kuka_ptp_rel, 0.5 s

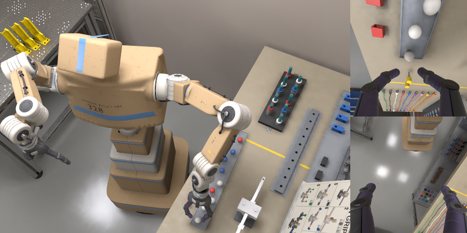R joints 157 -10 -146 67 -65 84 60, 388 -131 1257, 0 0 -100, 0 100 0, 126, tips 0 -74 146, 0 74 147. L joints -50 127 24 111 -32 -6 40, 448 397 929, 42 -7 -91, 17 99 0, 35, tips 0 26 146, 0 -25 146. Torso joints 517. Base. Camera 778 477 2365, -48 -14 -87, -14 99 -8

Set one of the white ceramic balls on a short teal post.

L: PTP_REL {A1 -2.73, A2 0.28, A3 0.01, A4 -0.79, A5 1.96, A6 -1.30, A7 -0.58}
L: GRIP(34.6)
